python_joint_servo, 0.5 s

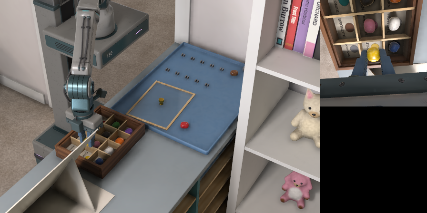R joints 49 53 -11 70 10 58 28, 429 -520 84, 0 1 -100, 100 2 0, 23. Torso joints 493. Base. Camera 1303 -1418 1291, -42 63 -65, 84 55 0
arm.servo_j([0.852, 0.921, -0.187, 1.229, 0.182, 1.013, 0.488])
arm.gripper.move(0.023)
torso.move(0.493)
base.move(0.000, 0.000, 0.000)

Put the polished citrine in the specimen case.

arm.servo_j([0.871, 0.953, -0.187, 1.190, 0.184, 1.016, 0.475])
arm.gripper.move(0.019)
